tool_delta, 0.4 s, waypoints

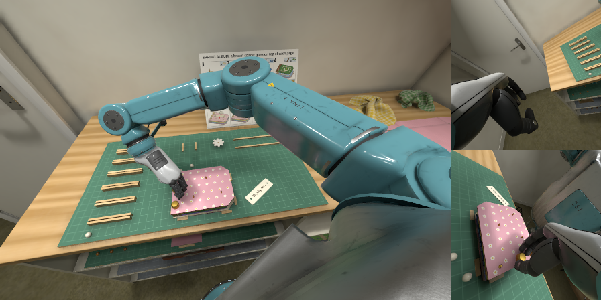R -143 409 234, 0 100 -1, 73 0 -68, 21, tips 15 29 125, 24 65 126, 7 65 125. L -492 162 -119, 0 100 0, 60 0 -80, 13, tips 17 -27 107, 17 -67 108, 6 -44 74. Base. Head -37 47. Camera 469, 0 73 68, 100 0 0

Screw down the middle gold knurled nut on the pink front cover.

R501500501500500502489t500506500i500494500m500495500 L500500500500500500499t500500500i501500500m500500500 B500500500
